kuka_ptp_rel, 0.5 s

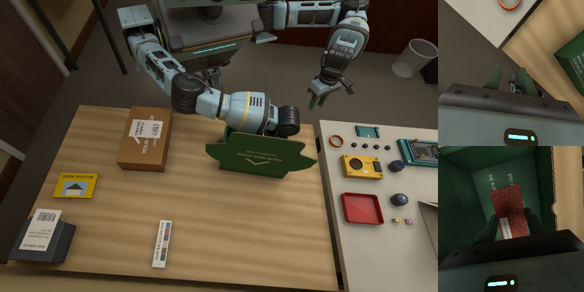R joints 132 -9 -102 54 -76 100 0, 552 29 60, -14 -24 -96, -87 49 0, 55. L joints 146 63 -101 116 -84 89 -123, 487 311 128, 14 1 -99, 8 -100 0, 36. Torso joints 295. Base. Camera 852 -280 805, -42 22 -88, 37 93 5

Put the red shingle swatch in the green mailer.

R: PTP_REL {A1 -3.76, A2 -0.56, A3 -1.90, A4 -0.79, A5 -2.11, A6 -3.09, A7 -0.58}
R: GRIP(68.4)
L: PTP_REL {A1 -0.05, A2 -0.08, A3 -0.03, A4 -0.13, A5 -0.01, A6 -0.03, A7 -0.05}
